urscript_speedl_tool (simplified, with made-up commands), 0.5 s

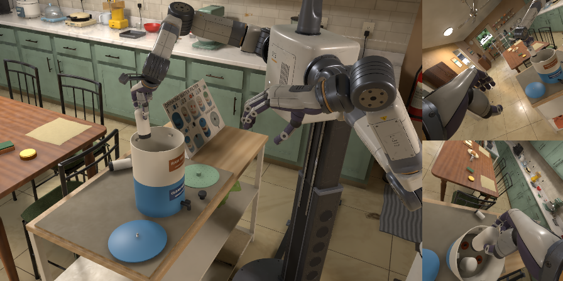R -231 553 1174, 0 100 0, -57 0 82, 26, tips 14 18 124, 15 74 126, 7 45 63, -10 43 56, -22 42 51. L 121 343 665, -37 91 17, 82 41 -39, 50, tips 15 -14 125, 21 -79 125, 4 -79 125, -13 -80 121, -27 -82 110. Base. Camera 1776, 1 49 87, 100 -3 0

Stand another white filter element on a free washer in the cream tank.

right: speedl(in_tool([0.000, 0.001, 0.063, -0.07, -0.01, 0.00]), a=5)
right: rq_move(226)
right: set_thumb([0.000, 0.000, 0.000])
right: set_index([0.000, 0.000, 0.000])
right: set_middle([0.000, 0.000, 0.000])
right: set_ring([0.000, 0.000, 0.000])
right: set_little([0.000, 0.000, 0.000])
left: speedl(in_tool([0.000, 0.000, 0.000, 0.00, 0.00, 0.00]), a=5)
left: rq_move(123)
left: set_thumb([0.000, 0.000, 0.000])
left: set_index([0.000, 0.000, 0.000])
left: set_middle([0.000, 0.000, 0.000])
left: set_ring([0.000, 0.000, 0.000])
left: set_little([0.000, 0.000, 0.000])
set_base([0.000, 0.000, 0.000])
